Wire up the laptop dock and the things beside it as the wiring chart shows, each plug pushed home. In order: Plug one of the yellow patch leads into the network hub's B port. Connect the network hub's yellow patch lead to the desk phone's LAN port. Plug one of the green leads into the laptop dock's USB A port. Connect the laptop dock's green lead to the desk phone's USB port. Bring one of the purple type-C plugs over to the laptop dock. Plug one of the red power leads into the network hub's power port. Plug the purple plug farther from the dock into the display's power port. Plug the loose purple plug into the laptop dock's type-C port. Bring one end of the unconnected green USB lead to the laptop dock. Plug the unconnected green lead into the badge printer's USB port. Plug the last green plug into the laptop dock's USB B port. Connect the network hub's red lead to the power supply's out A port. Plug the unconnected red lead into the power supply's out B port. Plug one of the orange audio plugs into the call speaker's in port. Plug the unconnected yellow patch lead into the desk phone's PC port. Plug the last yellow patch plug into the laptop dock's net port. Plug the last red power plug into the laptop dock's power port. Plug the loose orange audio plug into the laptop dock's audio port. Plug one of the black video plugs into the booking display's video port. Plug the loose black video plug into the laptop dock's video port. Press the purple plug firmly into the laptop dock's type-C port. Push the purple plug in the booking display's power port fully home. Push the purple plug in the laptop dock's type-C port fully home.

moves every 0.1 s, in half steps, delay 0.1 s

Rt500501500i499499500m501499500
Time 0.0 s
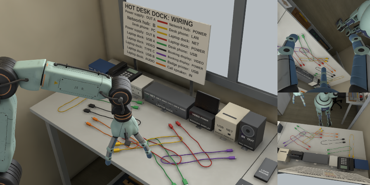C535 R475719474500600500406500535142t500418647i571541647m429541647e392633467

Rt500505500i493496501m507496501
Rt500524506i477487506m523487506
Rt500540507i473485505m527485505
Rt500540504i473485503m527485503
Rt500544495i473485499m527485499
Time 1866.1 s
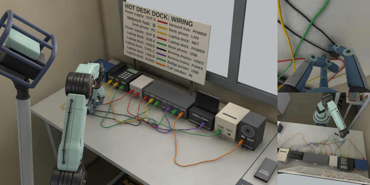C535 R424788624488599501402488514033t500529602i520511647m481511646e428694542

R500510500
R500500500
hold
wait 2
Ri500500501
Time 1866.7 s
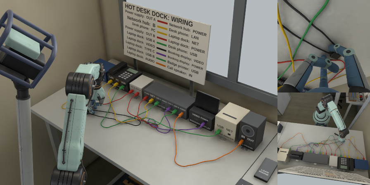C535 R424789624488599501402488514033t500529602i520511646m481511646e428695543

hold
Ri501500501
R500500500
R500498500
R499498498501500502500i502500499
R494498494i501500499
R493498492i500500499
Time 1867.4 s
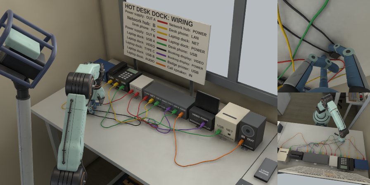C535 R424789624488599502402488514033t500529602i521511647m481511646e428694542

R492500491i499500500
R495502491
R499500494
R500498496
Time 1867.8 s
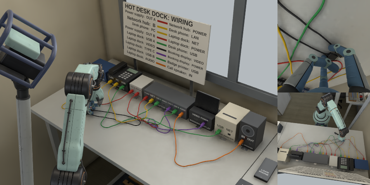C535 R423789622488599502402488514033t500528602i520511646m481511646e428693541

R499500498
R499500503
R502500511
R503500512
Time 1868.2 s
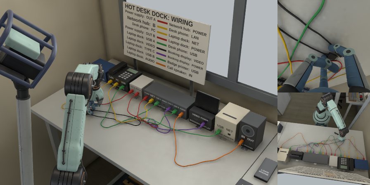C535 R423789622488599502402488514033t500529602i520511646m481511646e428693541

R503500512
R498500508
R495502503
R491500501
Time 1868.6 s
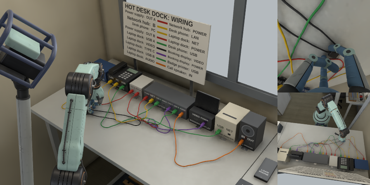C535 R422789624488599502402487514033t500529602i520511646m481511646e428694543

R488500503
R488500503
R488500503
R488500500
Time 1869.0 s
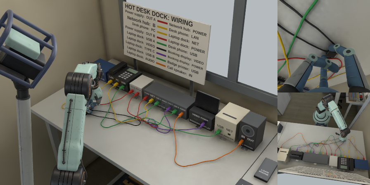C535 R420789624488599502402488514033t500528602i520511646m481511646e427694543

R489500502
R492500502
hold
hold
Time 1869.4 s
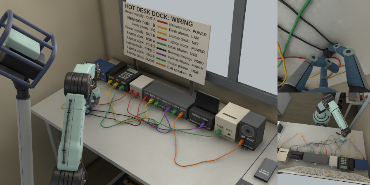C535 R418789625488599502402488514033t500529602i520511646m481511646e426695543

hold
hold
Ri492496500m506496500
hold
Rm505497500
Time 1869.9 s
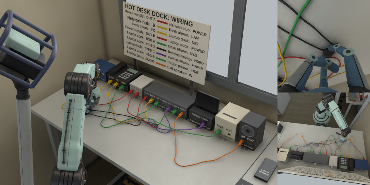C535 R418789625488599502402488514031t500528602i518510647m482511646e426695543

Ri491495498m507497499
Ri487494497m511496498
Ri484493495m514496496
Ri481493493m517496494
